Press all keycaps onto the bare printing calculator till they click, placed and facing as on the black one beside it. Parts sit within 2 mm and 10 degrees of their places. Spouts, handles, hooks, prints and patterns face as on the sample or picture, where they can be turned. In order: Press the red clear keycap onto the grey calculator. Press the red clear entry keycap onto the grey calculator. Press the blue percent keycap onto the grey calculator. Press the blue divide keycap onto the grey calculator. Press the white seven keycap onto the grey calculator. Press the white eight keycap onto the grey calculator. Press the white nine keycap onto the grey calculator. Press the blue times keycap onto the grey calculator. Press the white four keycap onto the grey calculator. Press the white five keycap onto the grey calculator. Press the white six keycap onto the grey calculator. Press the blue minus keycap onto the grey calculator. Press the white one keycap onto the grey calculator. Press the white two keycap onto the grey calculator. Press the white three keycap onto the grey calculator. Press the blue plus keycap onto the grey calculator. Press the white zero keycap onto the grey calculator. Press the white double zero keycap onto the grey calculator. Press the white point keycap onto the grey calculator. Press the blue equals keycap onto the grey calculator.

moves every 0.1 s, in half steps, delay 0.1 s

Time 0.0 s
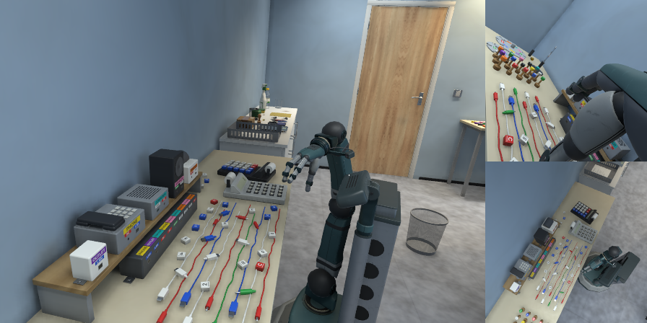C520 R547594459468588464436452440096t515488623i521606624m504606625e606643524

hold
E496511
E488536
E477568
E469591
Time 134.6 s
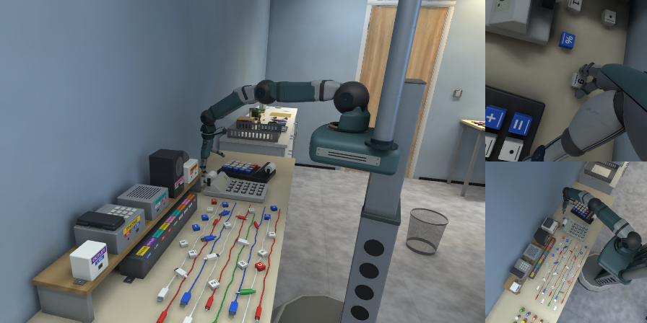C520 R470636615541580544446560441096t526490624i525639602m504613624e526539563

R500500500
hold
R502500499500502500500
R505496497500512500500m501500499
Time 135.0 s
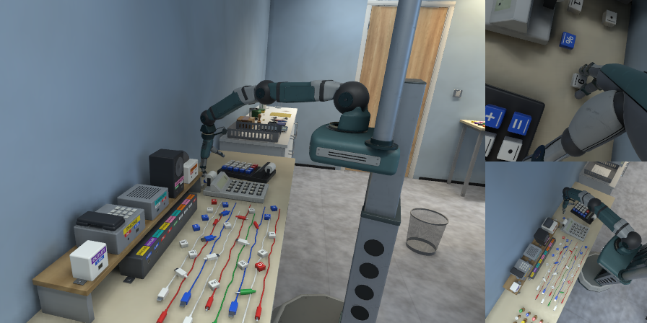C520 R470636615541580544446560441096t526490624i525639602m503613625e526539563

R506488491500522500500
R501468480500518500500
R491450468500510500500
R477460441
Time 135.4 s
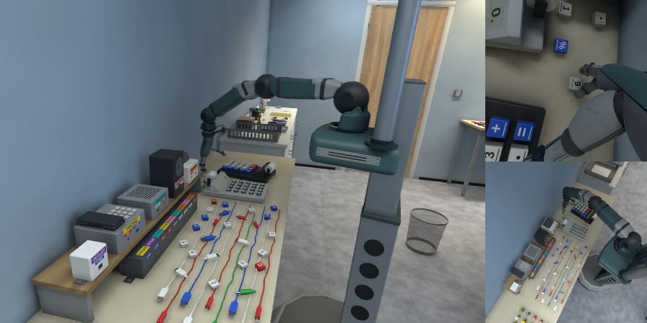C520 R470630611546580539439560448096t526490624i525639602m504613624e525530562

R466484417
R466498420
R473502438
R487512466
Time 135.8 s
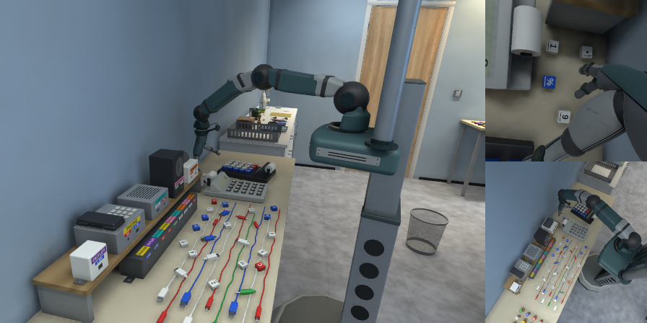C520 R463628595546580539439560448096t526490624i525639602m504613624e521524554

R494520487
R499516498
hold
hold
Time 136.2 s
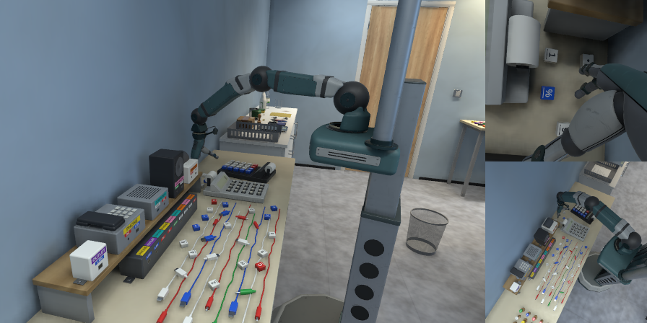C520 R462631593546580539439560448096t526490624i525639602m504613624e520526554

hold
R498490494500508500500
R496484483501518502500
R491488465502538503500
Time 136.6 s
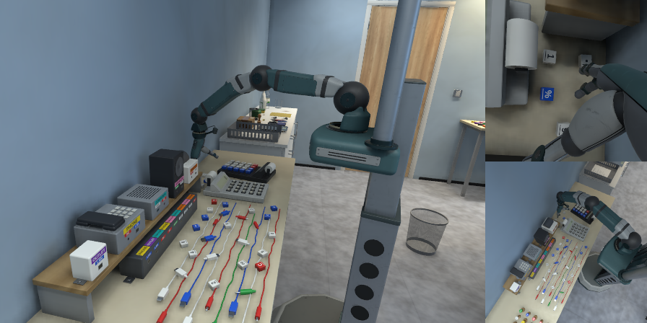C520 R462629592548580536436560453096t526490624i525639602m504613624e520524553

R485496448501556504500
R480502437501566504500
R477502433499570506500
R474500436500570507500
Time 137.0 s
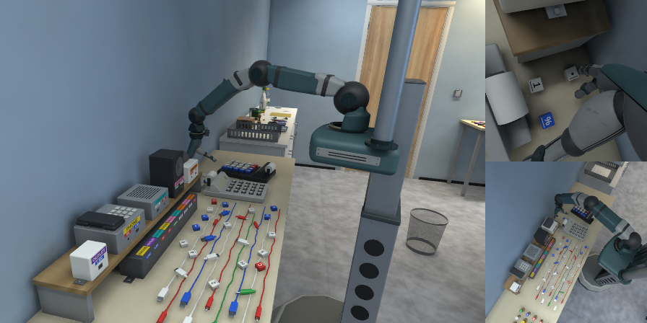C520 R458629578556582512419558487096t526490624i525639602m504613624e518520548

R475502440499564506500
R480502456498546504500
R488500474499528503500
R496500491
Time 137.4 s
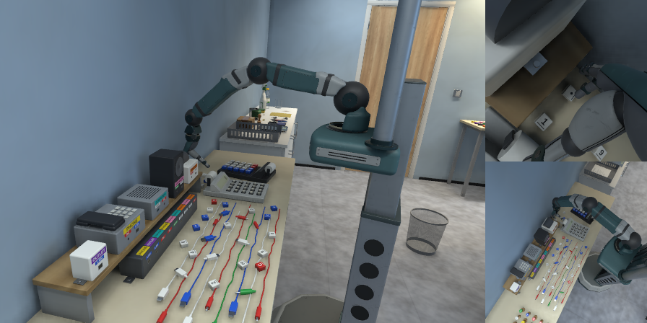C520 R454629568554584491418555516096t526490624i525639602m504613624e517518544

R499500498
hold
R500500500500500500500
R500500500
R500504500
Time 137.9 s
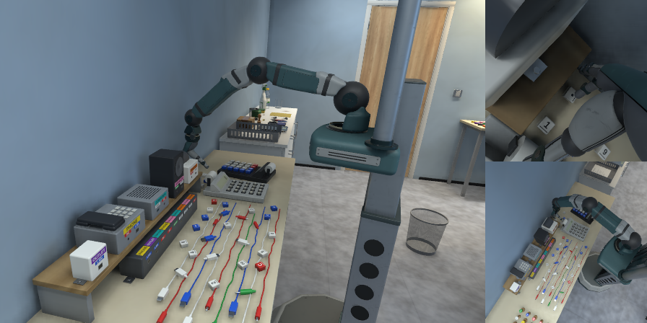C520 R454629568554584491418555517096t526490624i525639602m504613624e517518544

R498510501
R499520503
R501526502
R502524499
